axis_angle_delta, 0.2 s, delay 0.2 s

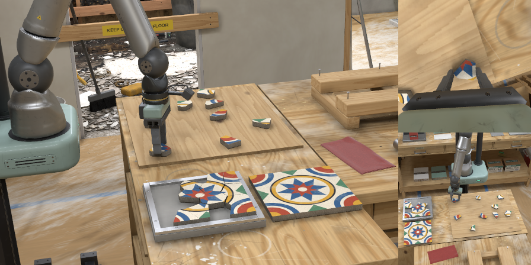R 352 -121 33, 0 0 -100, -33 -94 0, 53. Base. Camera 200 -1729 723, 15 91 -38, 98 -18 -5

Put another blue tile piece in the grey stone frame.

position: 0.2 -3.5 3.0; rotation: 0.01 -0.02 1.00 3.6; gripper: 4.1
base: 0.0 0.0 0.0
